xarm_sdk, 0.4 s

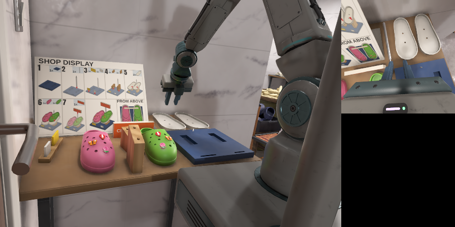R 619 66 946, 53 -7 -85, -6 -100 4, 26. Camera -248 420 1159, 89 -37 -27, -35 -93 11
arm.set_servo_cartesian([618.9, 65.9, 946.2, 177.2, -31.9, -1.9])
arm.set_gripper_position(204)

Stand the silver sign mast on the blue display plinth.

arm.set_servo_cartesian([648.9, 96.8, 916.5, 179.4, -27.8, 3.9])
